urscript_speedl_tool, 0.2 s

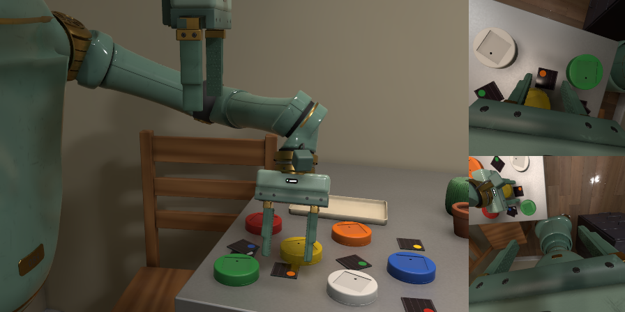R -35 71 541, 0 100 0, -15 0 -99, 110. L 82 327 635, -11 92 -38, -97 0 26, 54. Camera 357, 0 27 96, 100 0 0

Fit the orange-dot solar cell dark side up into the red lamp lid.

speedl(in_tool([0.000, 0.000, 0.000, 0.00, 0.00, 0.00]), a=5) # right
rq_move(0) # right
speedl(in_tool([-0.021, -0.002, 0.046, 0.00, 0.00, 0.00]), a=5) # left
rq_move(131) # left
